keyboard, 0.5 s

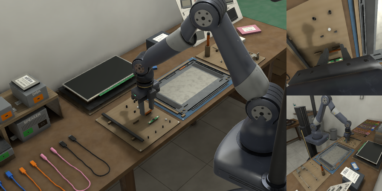R -55 982 1198, -2 100 2, 73 0 68, 39. Camera 1816, -4 60 80, 100 7 0

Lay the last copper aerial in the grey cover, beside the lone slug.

> d26 r7 w81 i14 q1 j13 x5
